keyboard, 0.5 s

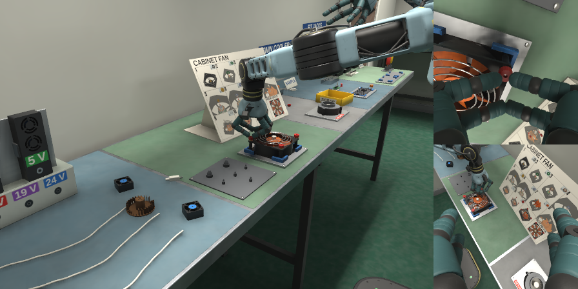R 412 75 1234, -77 60 -21, -32 -9 94, 112, tips 19 -66 131, 19 66 131, -19 66 131, -19 -66 131. L 114 411 1028, 5 99 13, -94 0 35, 6, tips 19 11 109, 19 -11 109, -19 -6 107, -19 6 107. Base. Camera 462, 0 39 92, 100 0 0

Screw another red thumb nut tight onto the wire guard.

L> d9 s17 e60 x6 thumb 0 -1 -1 index 0 3 -2 middle 0 2 -2 ring 0 -2 -2
